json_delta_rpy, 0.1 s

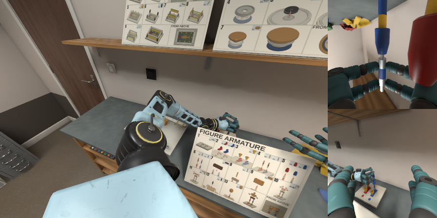R 643 164 337, 21 97 -8, 98 -21 0, 112, tips 19 -66 131, 19 66 131, -19 66 131, -19 -66 131. L 645 401 179, 98 -19 -2, 19 98 0, 8, tips 19 12 108, 19 -12 108, -19 -12 108, -19 12 108. Base. Head 72 38. Camera 81 85 655, 23 75 -62, 95 -30 0

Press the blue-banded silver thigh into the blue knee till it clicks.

{"left": {"grip": 0.00}}
